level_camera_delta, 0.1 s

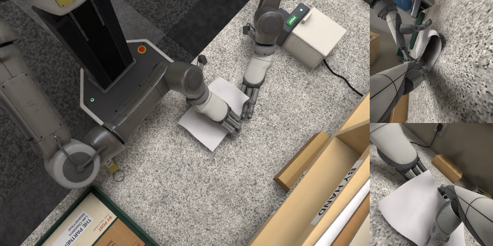R 86 940 251, -5 100 3, 84 6 -53, 104, tips 6 -36 117, 25 137 116, 7 138 117, -12 139 113. L 242 958 332, 41 86 -29, 57 0 82, 37, tips 30 -105 101, 29 -154 104, 5 -162 115, -19 -156 105. Camera 953, -1 97 23, 100 1 0

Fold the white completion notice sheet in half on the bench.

R497501502t500500500m500500500r500500501 L500501500500500500502t500502502i500500500m500496495r500500500
